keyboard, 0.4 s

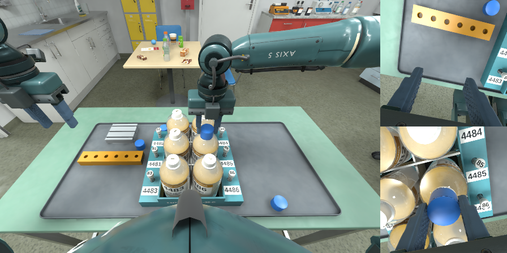R 51 314 305, 0 100 0, 100 0 1, 39. L -327 254 269, 0 100 0, 100 0 1, 54. Base. Head 0 45. Camera 530, 0 71 71, 100 0 0

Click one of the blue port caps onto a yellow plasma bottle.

R> f14 x9
